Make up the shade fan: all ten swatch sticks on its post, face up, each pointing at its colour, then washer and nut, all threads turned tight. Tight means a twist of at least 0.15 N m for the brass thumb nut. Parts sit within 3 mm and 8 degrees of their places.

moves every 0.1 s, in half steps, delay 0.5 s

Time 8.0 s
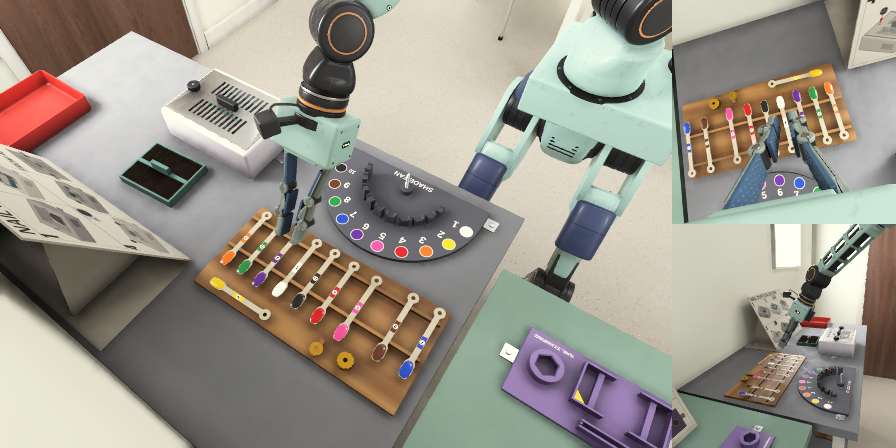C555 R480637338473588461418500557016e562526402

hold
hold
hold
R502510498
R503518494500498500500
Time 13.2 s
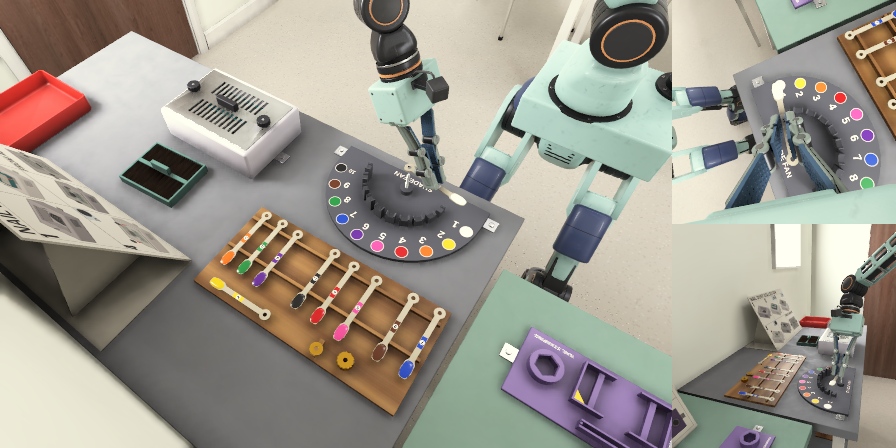C555 R536644368534588467431499427008e572529427

hold
hold
R498510502
R498522502
R500528500
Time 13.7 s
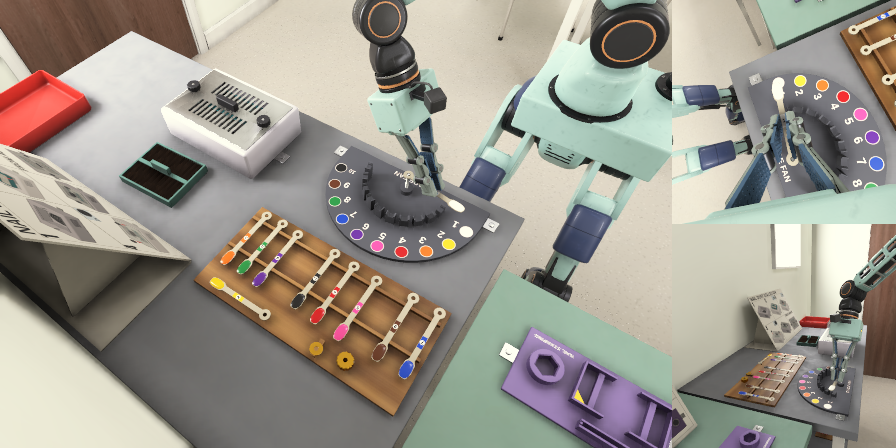C555 R536648368534588467432499427008e569530427

R500528500502500502500
R500524500
R500518500
hold
R500502500
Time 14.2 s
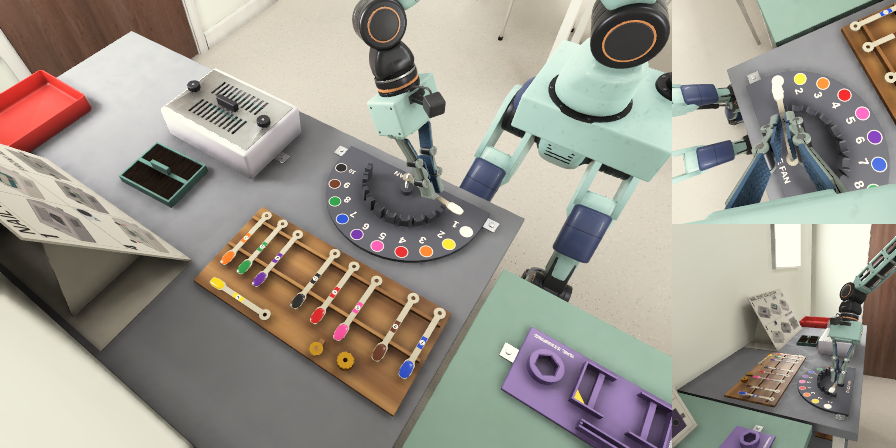C555 R536651368535588467432499427008e567532428

hold
hold
R500500500500500500510
R500500500500500500508
hold
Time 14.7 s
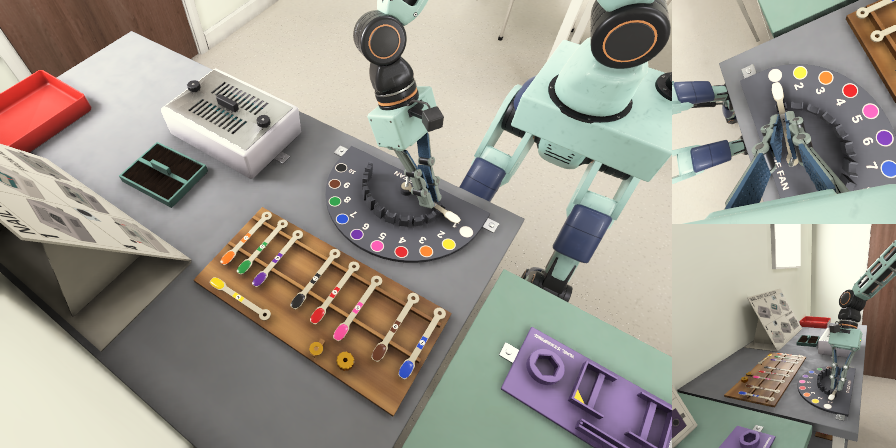C555 R536656368534588467432499427008e564534428

hold
hold
hold
R498486500500502500500
R494470497502506498500
R479454487512522497500
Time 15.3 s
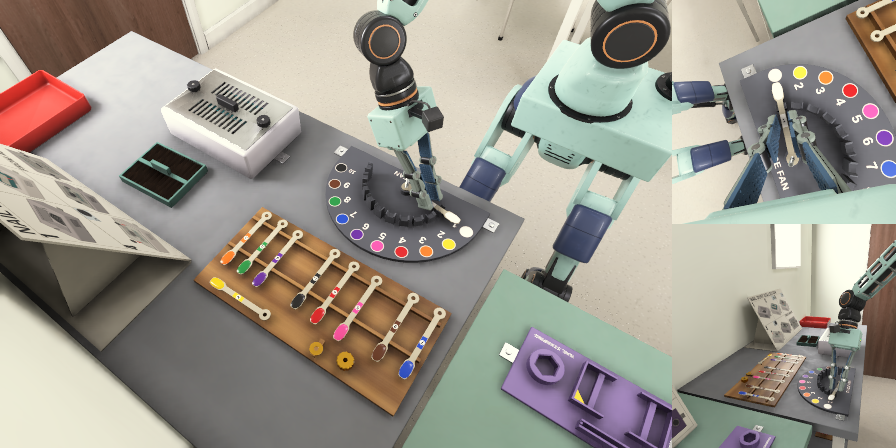C555 R536656368534588467432499427016e564534428

R463450475522538499500
R450456466529552497500
R440466461531562498500
R436478460530566500500
R436482460528568503500
R436486460526568505500
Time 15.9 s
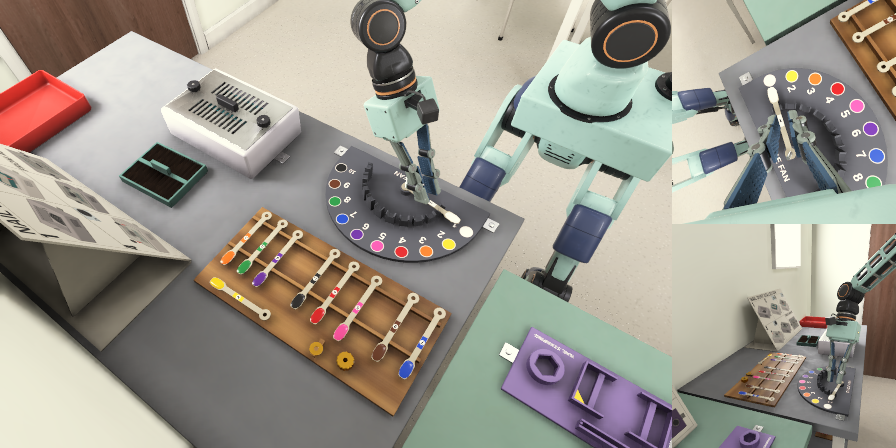C555 R533650367532589468426502432016e567531425

R438490460523570507500
R436492460523572509500
R436492460521572511500
R438496460517570512500
R438498460514570514500
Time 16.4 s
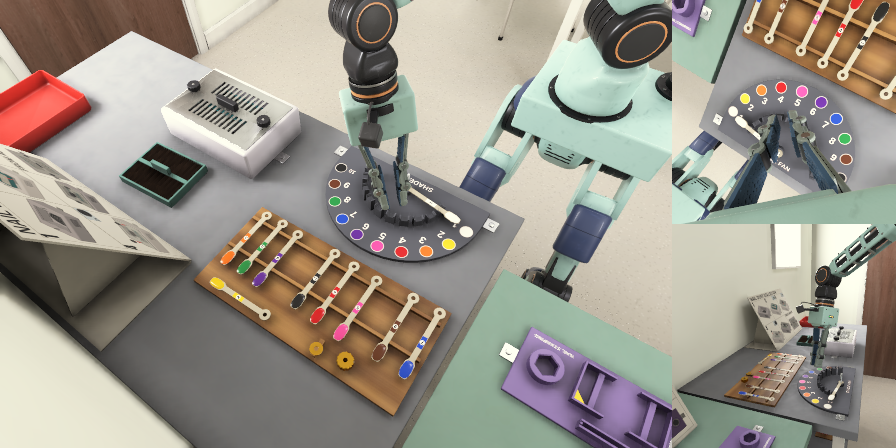C555 R516641356517597481402515491016e569530412

R436498460512572518500
R436500460510572519500
R438500460508570521500
R438502460505570523500
R438504460503570525500
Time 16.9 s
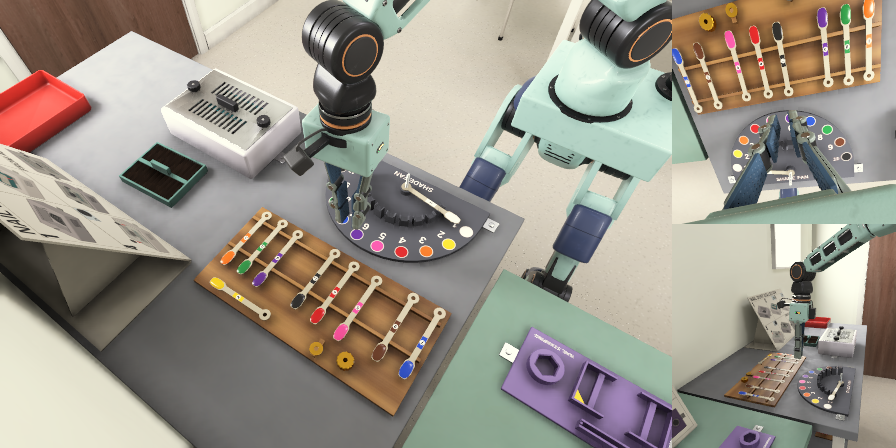C555 R500640345501600494417505555016e565534397

R438506460501570524500
R437510458499570528500
R438512460496568530500
R440516461494566532500
R442520463492560531500
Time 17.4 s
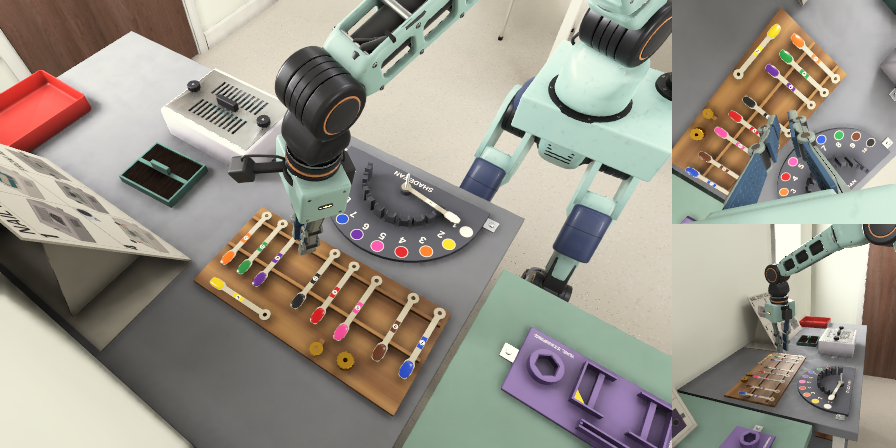C555 R483640334485599507469488594016e562544380

R451528468493548527500
R461532475493538521500
R478530485494522513500
R491524495497508506500
R498512500
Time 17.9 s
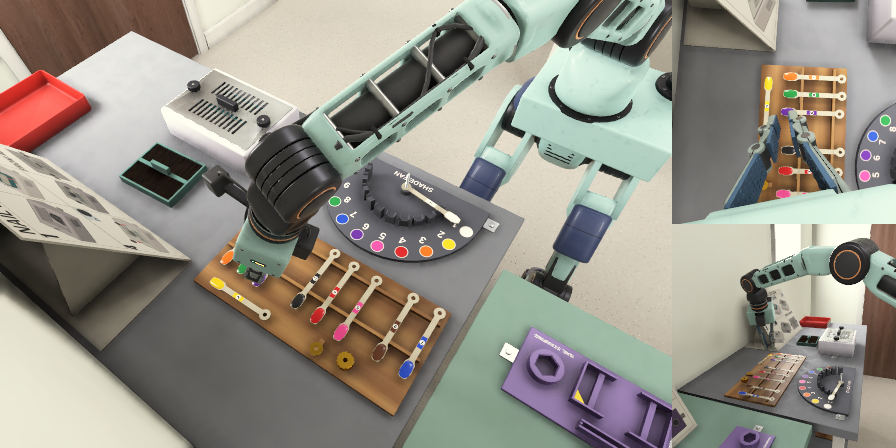C555 R466643323470593520534491594016e558563363

R498504498500500502500
hold
R500500500
hold
R500502502
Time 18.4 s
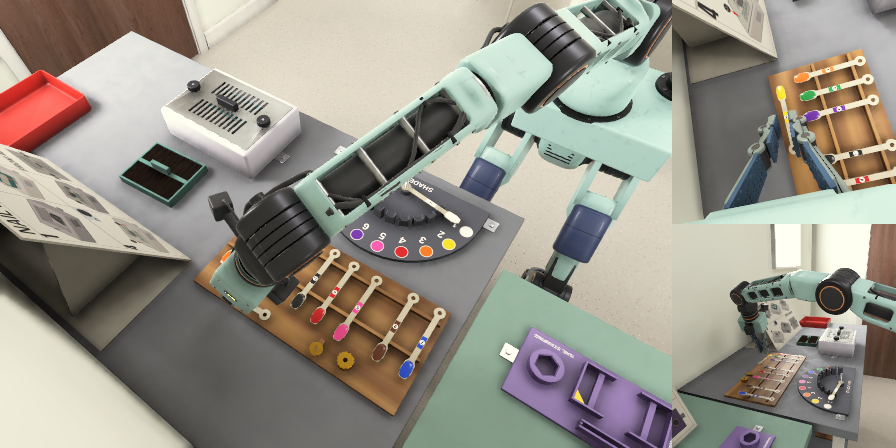C555 R459650319464590525557500582016e554580356

R502510502500500498500
R502520504
R500530504
R500532504
R500526502
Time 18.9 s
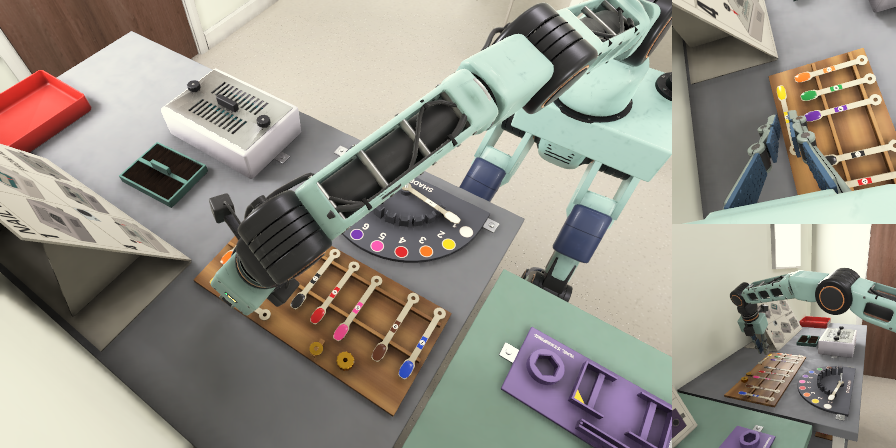C555 R459651319463590525557501582016e554580356

R500516500
R500508498
hold
R500500500
hold
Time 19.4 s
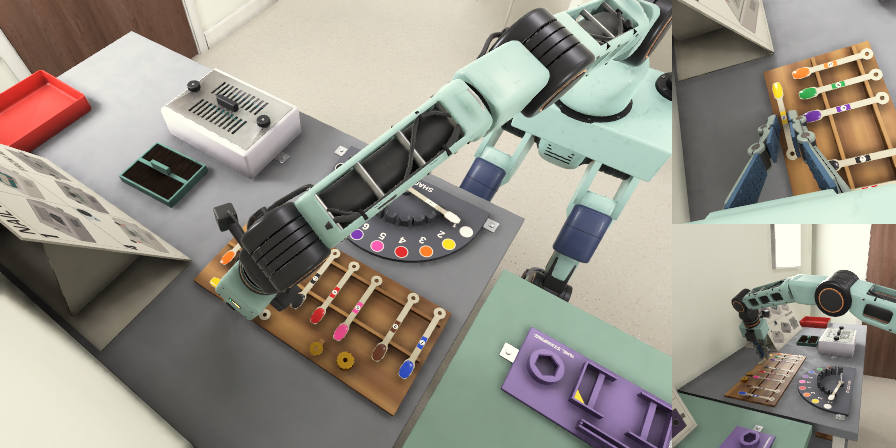C555 R459657320464590525557500582016e554581356

R500500500498500498484
hold
R500500502500500500500
hold
hold
hold
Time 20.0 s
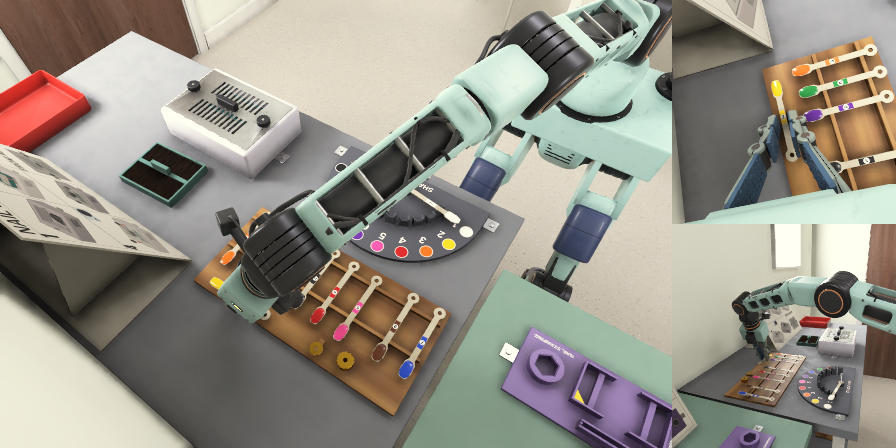C555 R459659320464590525557500582016e554582355

hold
hold
R500484500500498500500
R504468502500494500500
R517456510500484500500
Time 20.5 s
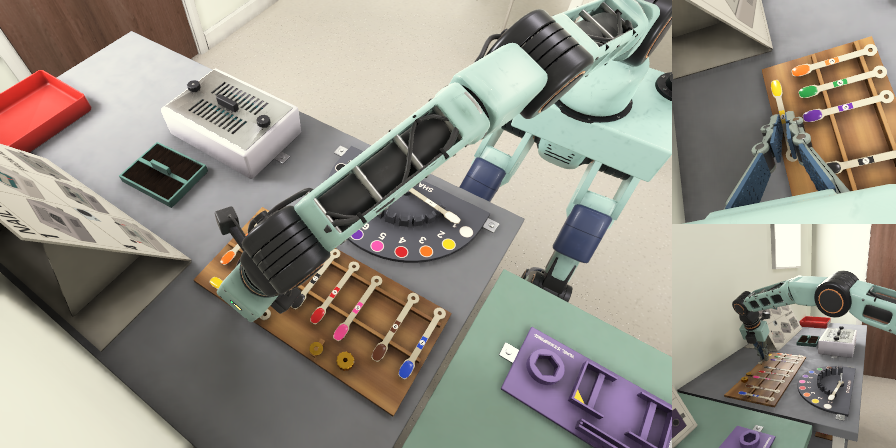C555 R459659320464590524557500582008e553581356

R530454520500472500500
R541454527500462500500
R550462534500452500500e555376559
R560470539500444500500
R569476547500436500500
R575480547500430500500
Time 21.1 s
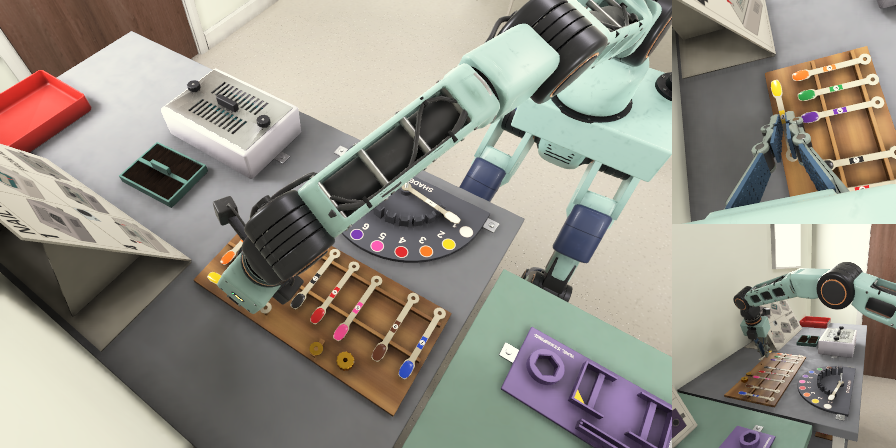C555 R460654320463590523554500584008e556573357

R575486549500428498500
R575488549500428498500
R567492546498434498500
R558494541498440496500
R554496539498442496500e504482585
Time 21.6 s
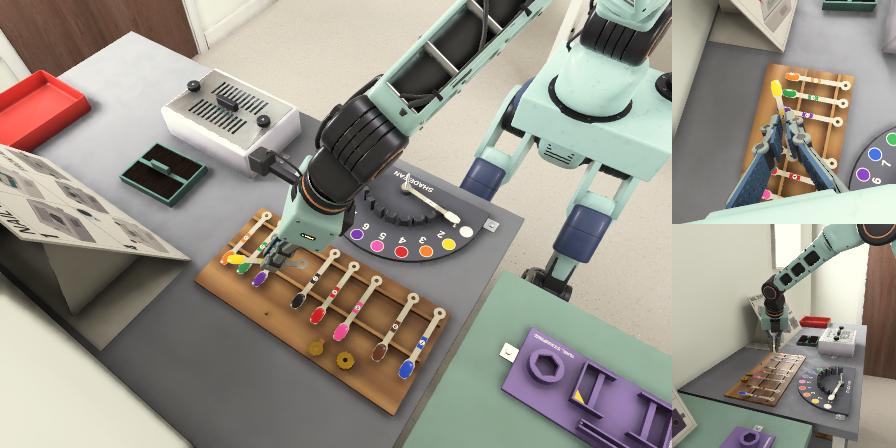C555 R473643329455589504512502599008e572541373

R552496534498442496500e505488573
R554498533498442498500
R556500537497440496500
R561498542497432496500
R567498544495424495500
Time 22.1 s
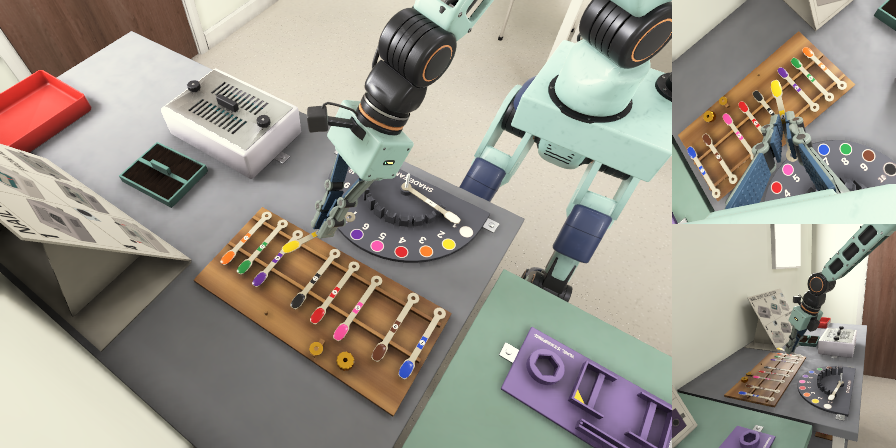C555 R493639342461588473446502584008e579526402

R571500543495422495500
R569504543497422494500
R570508541497422494500
R564512538497428494500
R553520532499442494500
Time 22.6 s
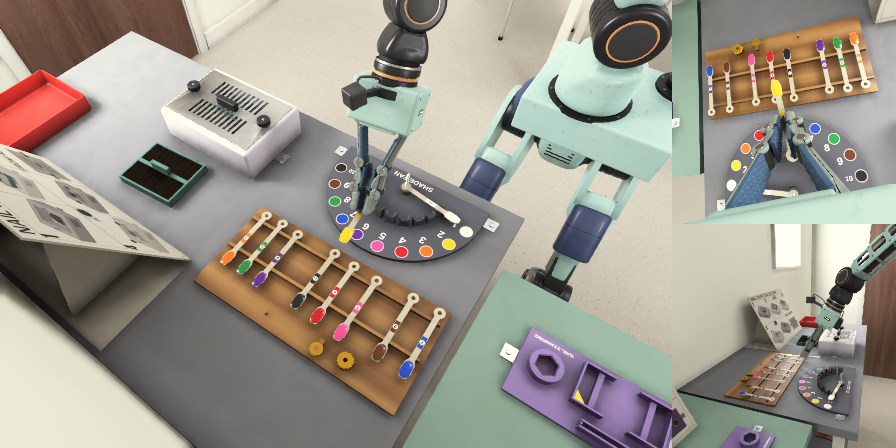C555 R508638352482588456409502542008e581524421

R538526523500458496500
R521526511500476498500
R508520503500490498500
R502512500
R500504500
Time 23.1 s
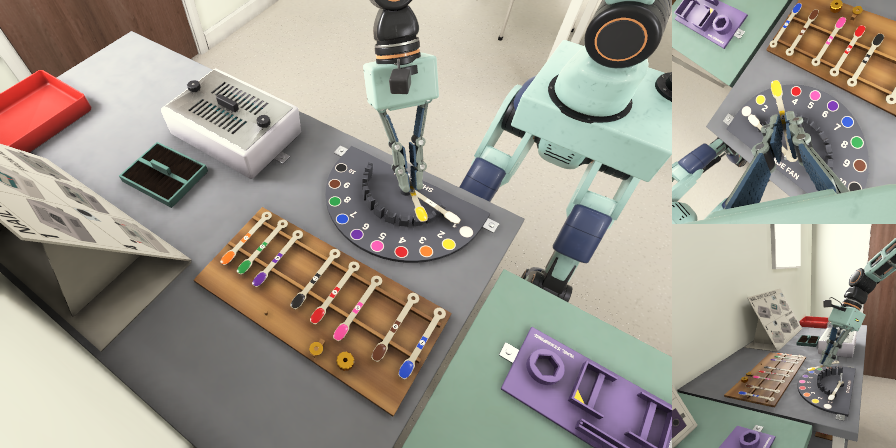C555 R527639364517586453404504473008e576527433

hold
hold
R498504500
R498508500500502502500
R498512500
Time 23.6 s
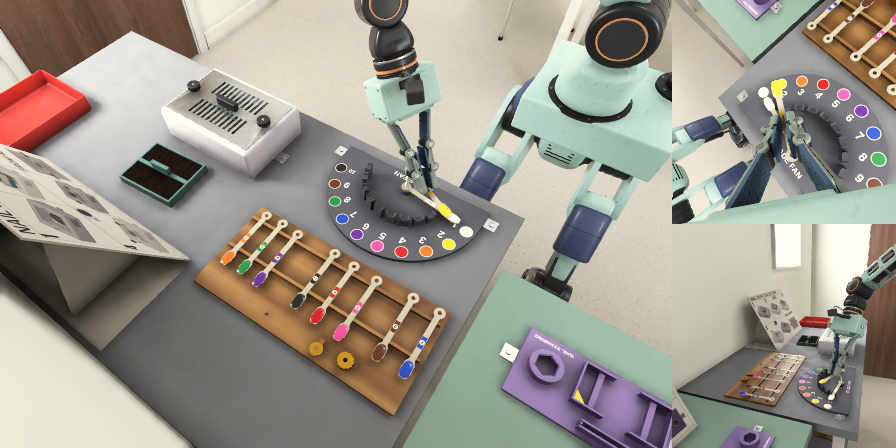C555 R532645367529586458412506453008e570531436

R500512500
R500510500
R500508500
R500506500
hold
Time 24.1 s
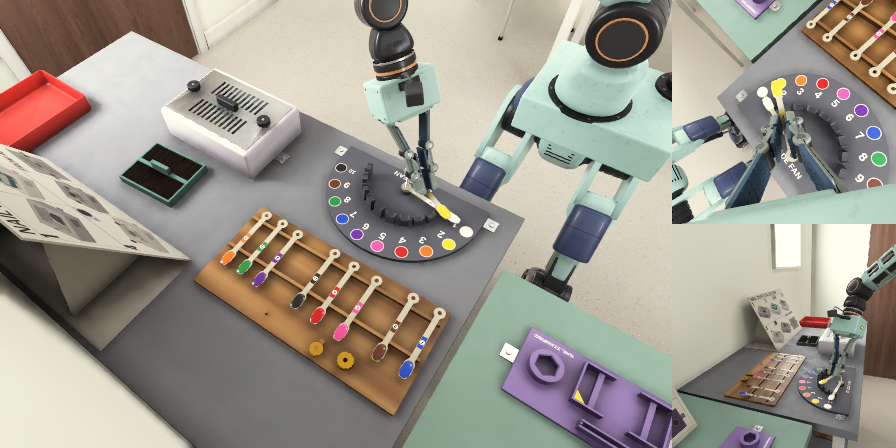C555 R532646367528586457412505453008e570531436

hold
hold
R500508502
R500516502
R500522502
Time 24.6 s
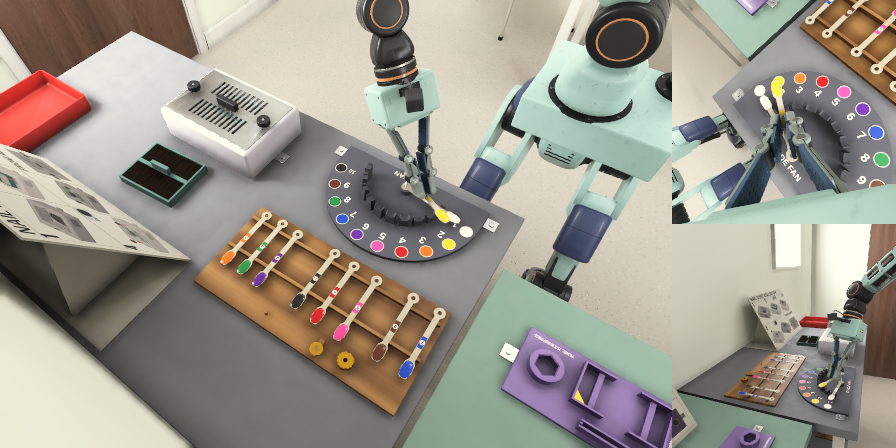C555 R532648367527586457412505454008e569532436

R500524500
R500522500
R500514500
R500506500
hold
hold
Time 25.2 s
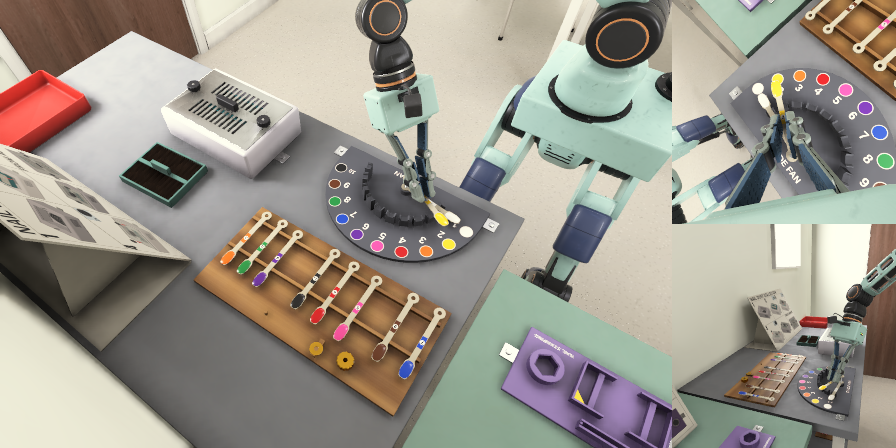C555 R532651367527586457412505453008e567534437

R500500500500500500510
R500500500500500500508
hold
hold
hold
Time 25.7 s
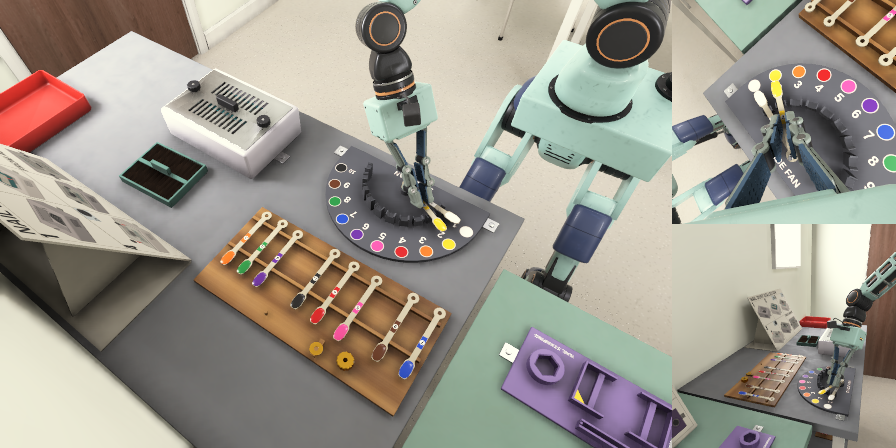C555 R532654367527586457411505454008e564535437

hold
R498486500
R492470499500502500500
R468452494502512500500
R441444489502524500500
R415452484500534500500
R396468479500542500500
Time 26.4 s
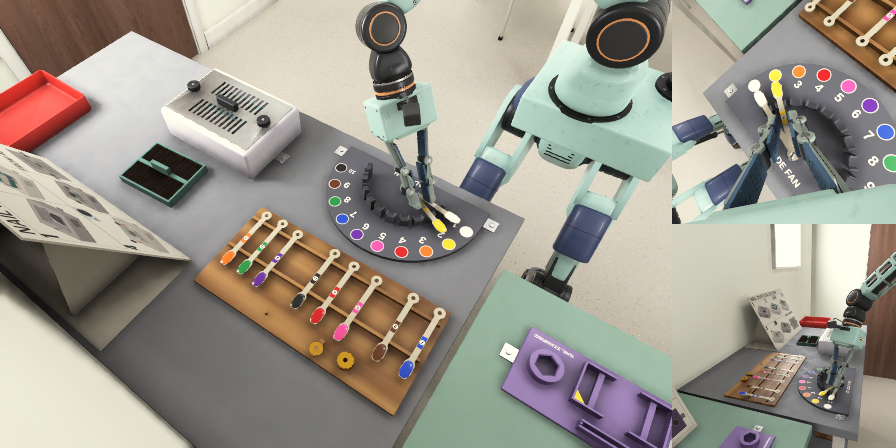C555 R532654367527586457411505454016e564535437

R386482478500546500500
R386490476500548504500
R384496476499550506500
R386500476499548506500
R384506476501550506500
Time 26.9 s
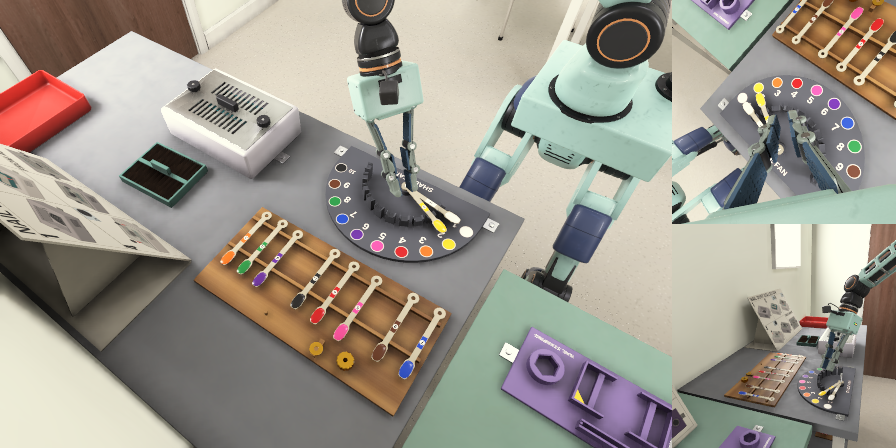C555 R520643365520587454405505469016e568532434

R384512476501550506500
R390518475502546504500
R394524477502544504500
R416534482502536504500
R441540487500526502500
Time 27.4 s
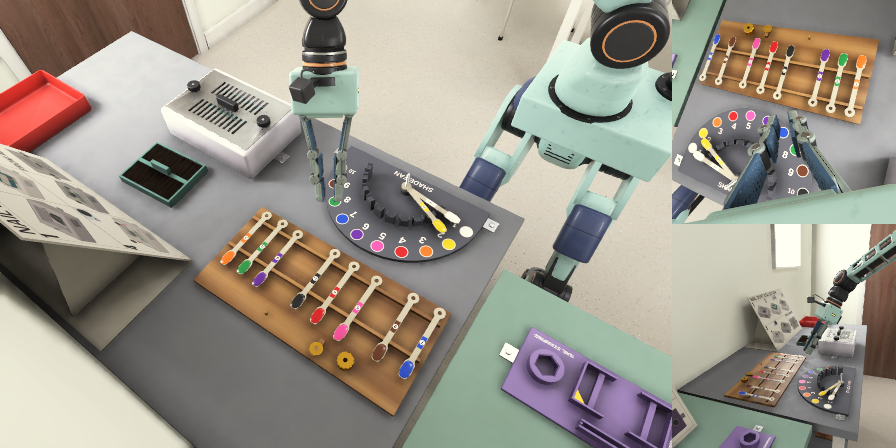C555 R490640358498587450401504511016e560537429

R466536494500514502500
R486528498
hold
R502504500
hold
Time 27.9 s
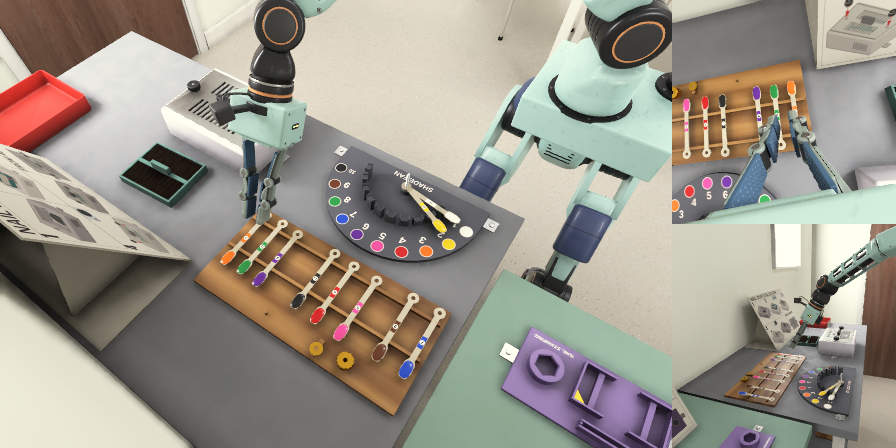C555 R462646352478587457413503550016e549546416

hold
R500508498500502502500
R502514498
R502518498502500502500
R500518498
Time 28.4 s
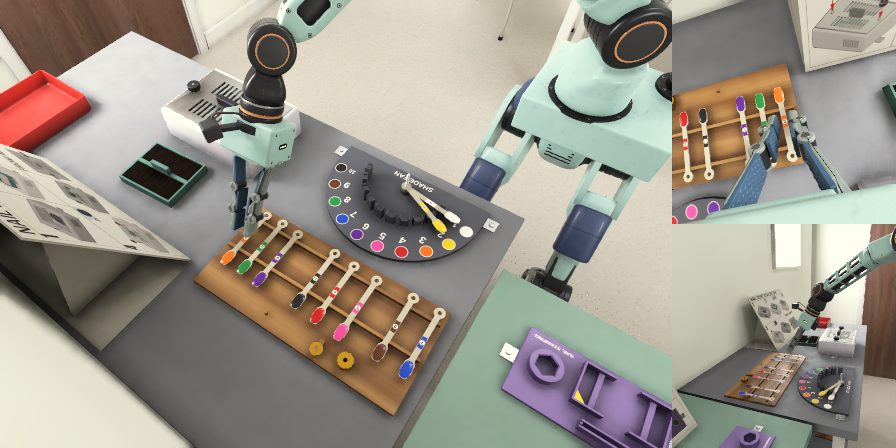C555 R457651351475587458416502555016e546549414

R502516498
R500512500
R500506502
hold
hold
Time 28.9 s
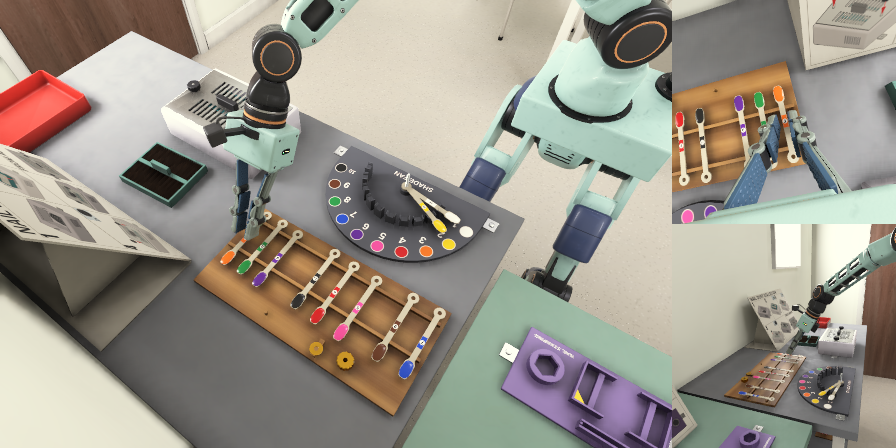C555 R457654351473587459417501555016e545550413

hold
R500500500500500500484
hold
hold
hold
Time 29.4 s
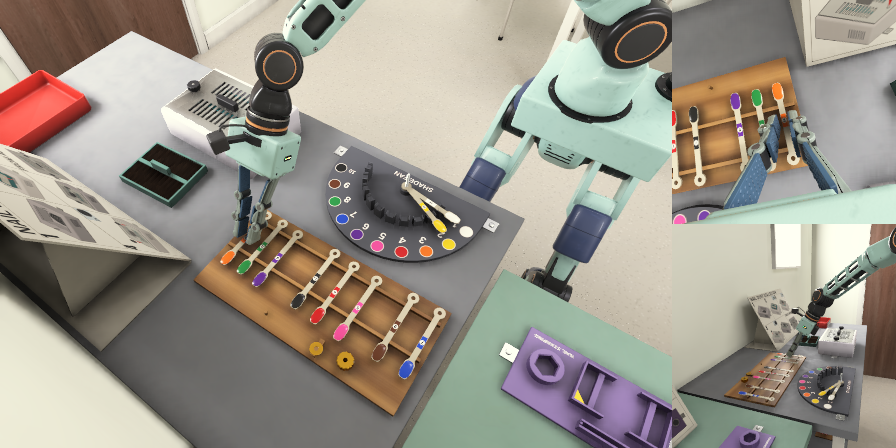C555 R458656351473587459417500555016e545551413

hold
hold
hold
hold
R500486500
R504470500
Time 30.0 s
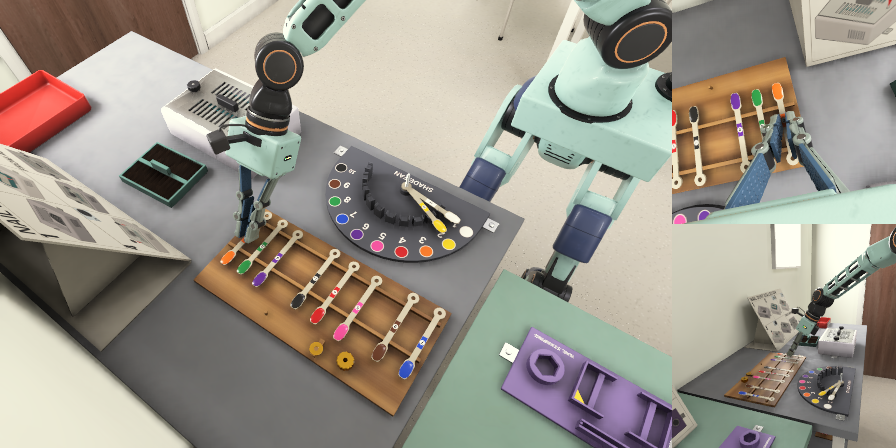C555 R458656351473587459417500555008e545551413

R524448505500492500500
R549436510500484500500
R577440515500476500500
R597454518500470498500
R606466521500466498500
R610476521500466498500
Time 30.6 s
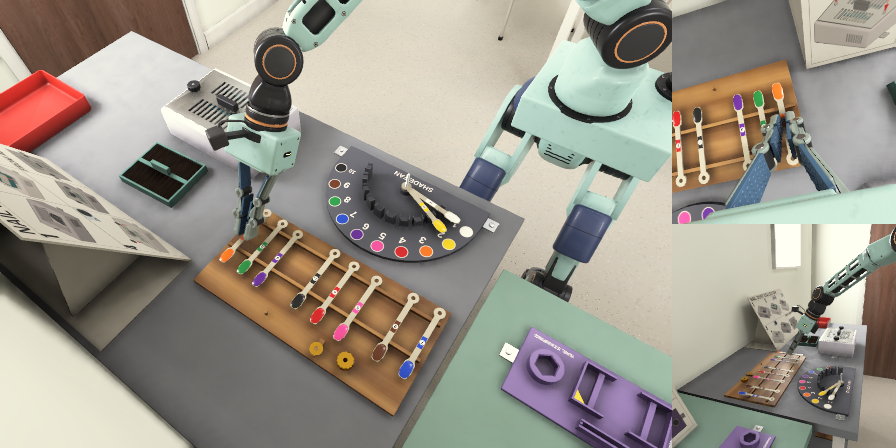C555 R458653351473587459417500555008e546549413

R612484520498464496500
R614488520498464496500e552472538
R614494520500464498500e553474532
R614498520500464498500e552476522
R610506519500464498500
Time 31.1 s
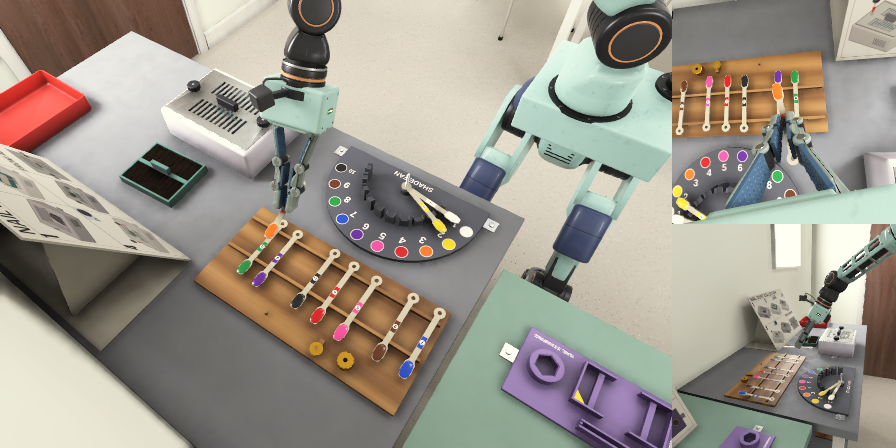C555 R479639355481587454407499536008e560536422

R605512519498466498500
R587522514498472498500
R563530512500478498500
R536530506
R514524502500496498500
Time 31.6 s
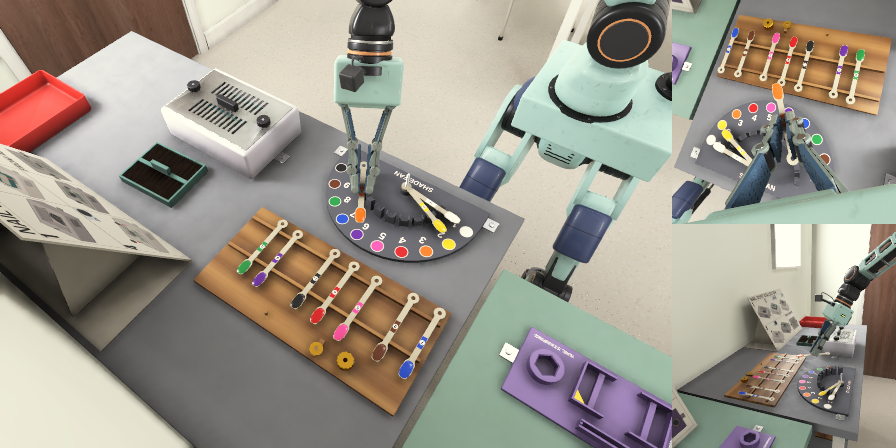C555 R509637361497587451400499504008e576527431

R502514500
hold
hold
hold
R500504500
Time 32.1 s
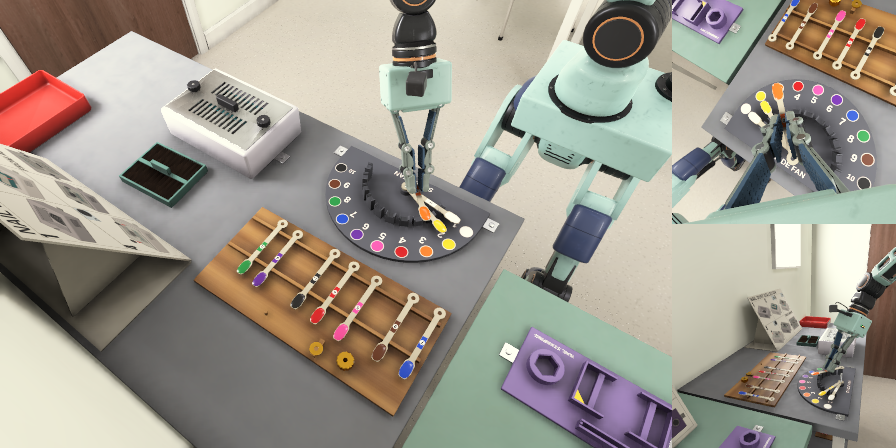C555 R529643365508587451402499482008e582525433

R500510500
R500512500
R500514500502500500500
R500512500
R500510500
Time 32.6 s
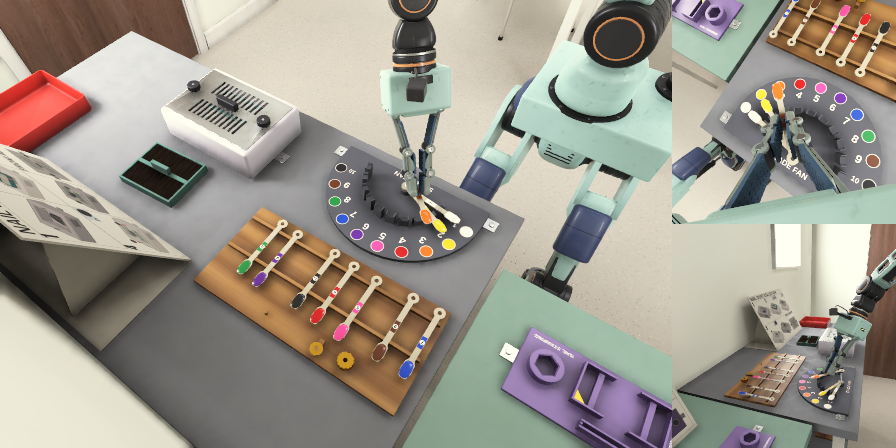C555 R529644365509587451402500482008e580526434

R500506500
hold
hold
hold
R500508500
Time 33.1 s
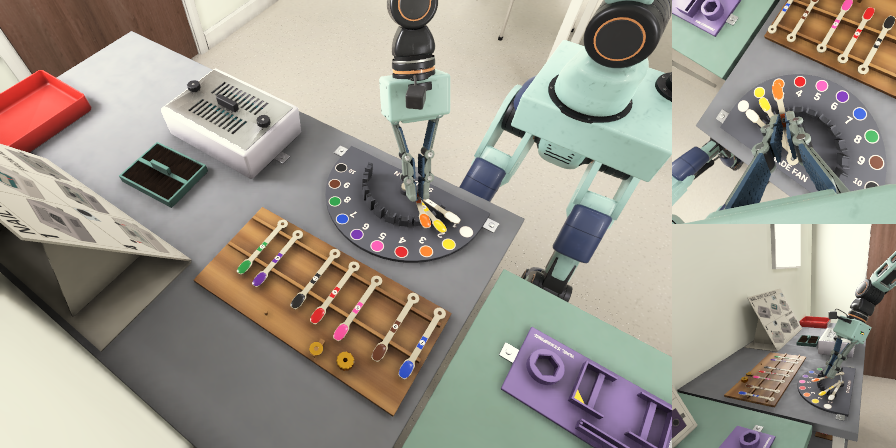C555 R529647364508587452402500482008e578527434

R500516500
R498520500
R500520500
R500518500
R500512500500500502500
R500506500
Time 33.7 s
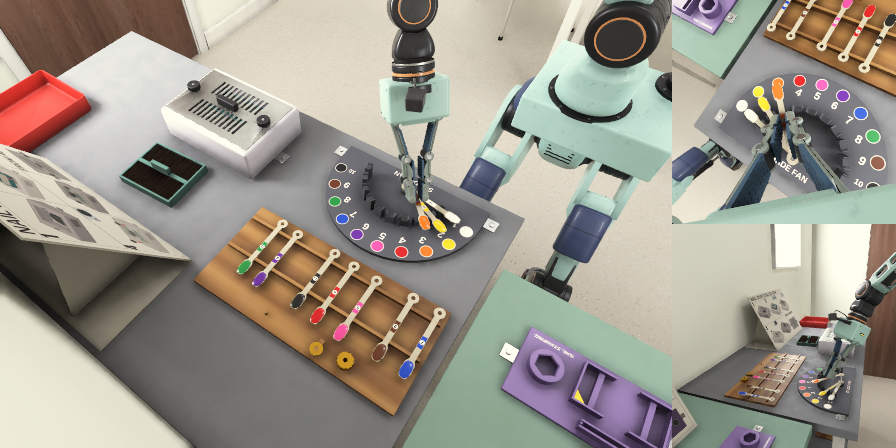C555 R529649364508587452402500482008e577528434

hold
hold
hold
R500500500500500500510
R500500500500500500508
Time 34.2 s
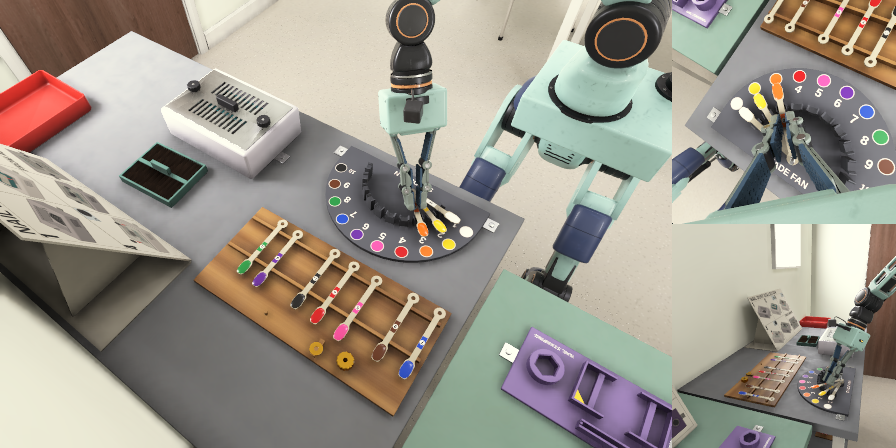C555 R529654364508587452402499482008e573530436

hold
hold
hold
hold
R498484500
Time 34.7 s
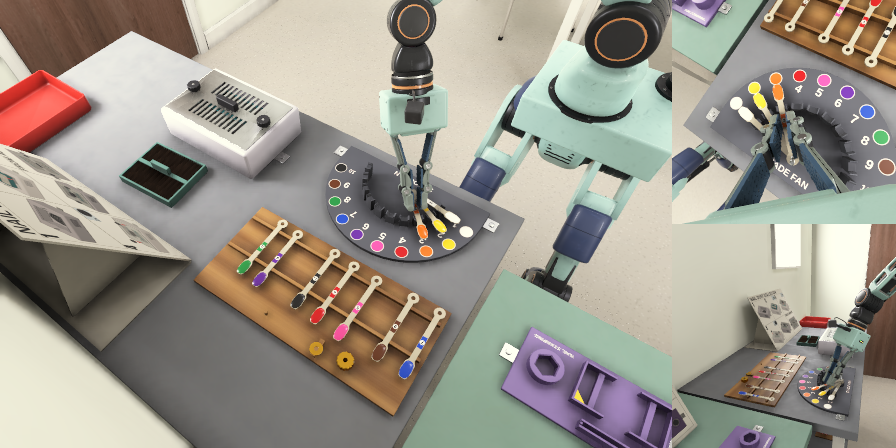C555 R529654364508587452402499482014e573530436

R495466495500502500500
R481446478500512498500
R463436455500524498500
R444446433500536498500
R427464417502546498500
R420484408502552500500
R421498406500552502500
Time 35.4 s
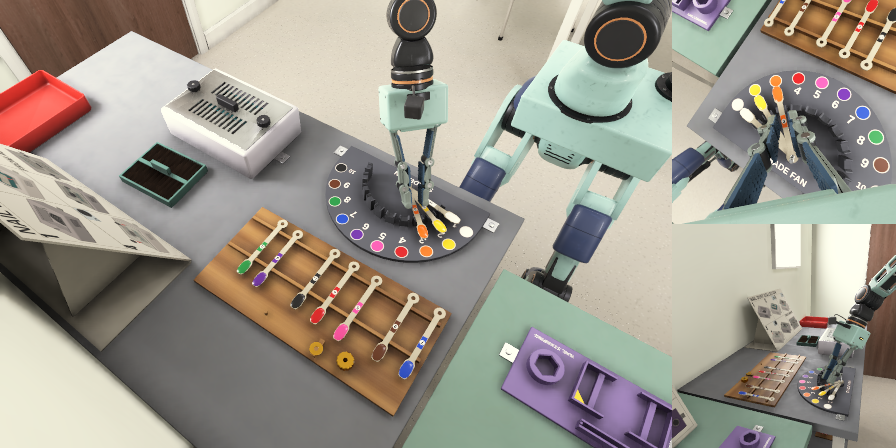C555 R529650364507587452402499483016e575528435

R424510410500552502500
R426520415500548502500
R442534431500538502500
R459544455500528502500
R479540477500516502500
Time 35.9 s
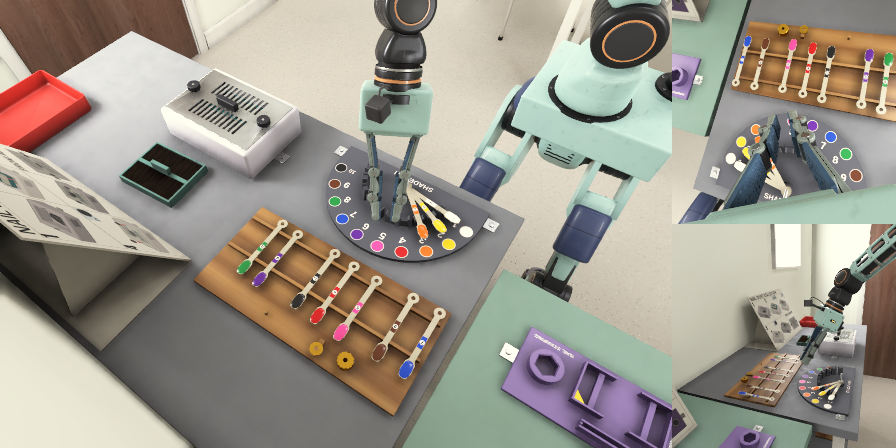C555 R513639346493588453402501518016e576526421

R493530493
R498516502
hold
hold
hold
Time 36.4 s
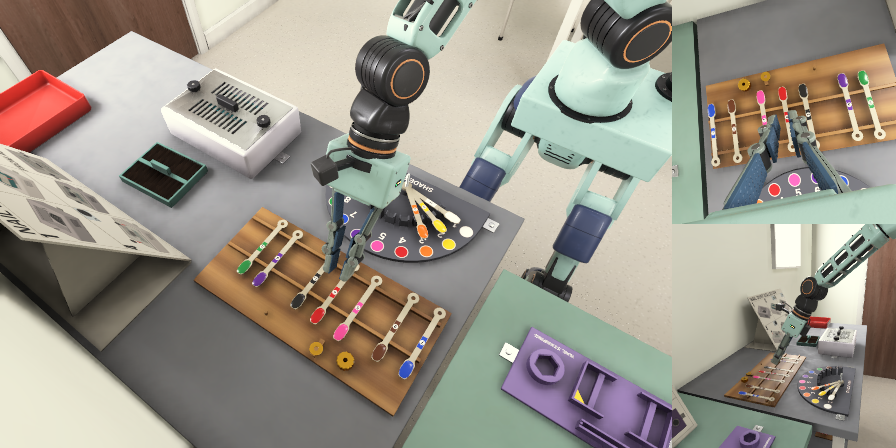C555 R497645326476588459415502553016e567532402

R502510500
R502522500
R502528498
R502528498502500500500
R500524500
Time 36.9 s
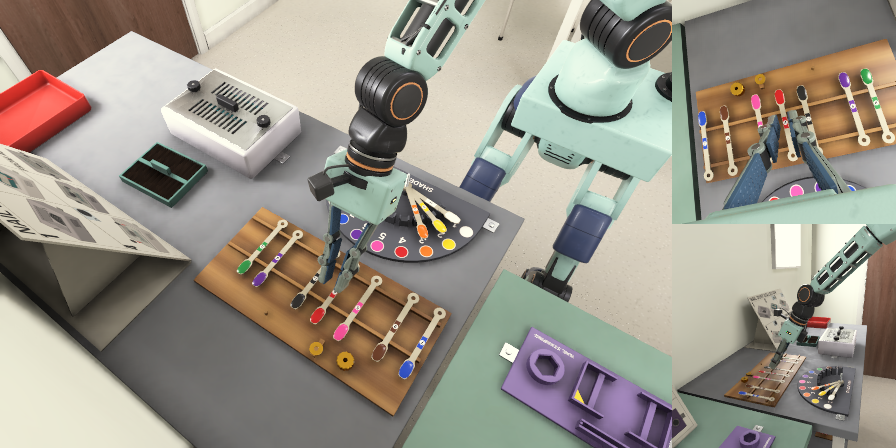C555 R496649325475588460416501555016e565534399

R500516500
hold
R500502500
hold
hold
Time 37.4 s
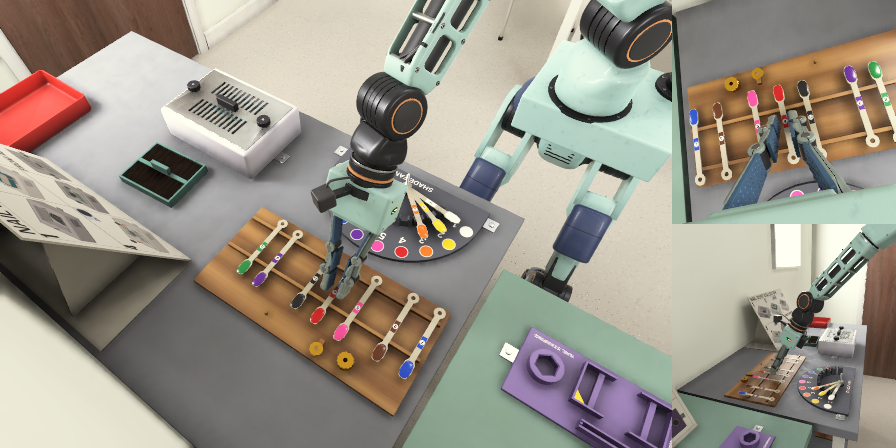C555 R496655325475588461416500555016e563536398

R500500500500500500484
hold
hold
hold
hold
hold
